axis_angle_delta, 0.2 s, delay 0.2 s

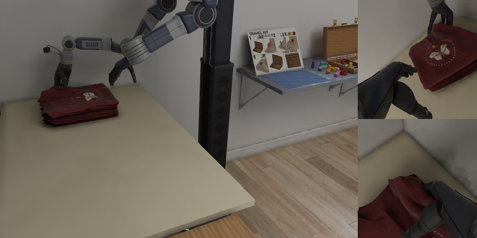R 645 -222 910, 8 57 -82, 37 -78 -51, 96, tips 15 -12 123, 21 105 124, 4 107 125, -13 108 121, -28 105 102. L 362 -54 972, 7 1 -100, -100 -5 -7, 96, tips 15 12 123, 21 -105 124, 4 -106 126, -13 -107 122, -28 -105 102. Base. Camera 660 1410 1505, -33 -83 -45, -93 37 0

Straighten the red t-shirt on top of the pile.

right position: 0.1 -2.1 -0.3; rotation: -0.87 -0.34 -0.35 2.7; thumb: 0.0 0.0 0.0; index: 0.0 0.0 0.0; middle: 0.0 0.0 0.0; ring: 0.1 0.0 0.0; little: 0.0 0.0 0.0
left position: 0.0 0.0 0.0; thumb: 0.0 0.0 0.0; index: 0.0 0.0 0.0; middle: 0.0 0.0 -0.1; ring: 0.0 0.0 0.0; little: 0.0 0.0 0.0
base: 0.0 0.0 0.0
